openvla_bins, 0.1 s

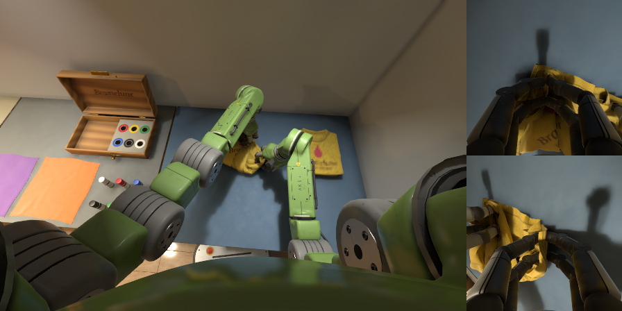R 125 24 825, -25 23 94, 71 70 2, 1, tips 19 -9 146, 18 8 146, -18 9 146, -18 -10 146. L 52 -74 888, 0 45 89, 76 58 -29, 0, tips 19 9 145, 18 -6 143, -18 -6 144, -18 7 144. Base. Head -6 63. Camera 783, 0 -45 -89

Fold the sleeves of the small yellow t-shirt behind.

128 128 128 128 128 128 0 128 128 128 128 128 128 128 128 128 128 128 128 128 129 129 128 128 128 1 128 128 128 128 128 128 128 128 128 128 128 128 128 128 128 128 128
